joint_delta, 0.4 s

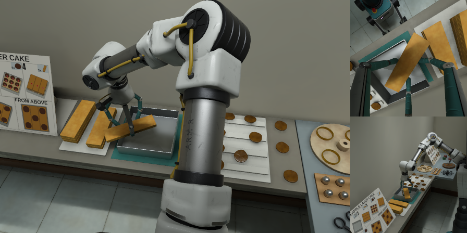R joints 130 7 -129 103 122 -55 45, 561 31 876, 0 -1 -100, 88 47 -1, 68, tips 0 -41 199, 35 19 199, -35 20 199. Torso joints 277. Base. Camera 8 -210 1610, 64 9 -77, 11 -99 -2

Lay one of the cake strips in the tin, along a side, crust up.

R498573503557450488703485t500504500i498497500m501497499
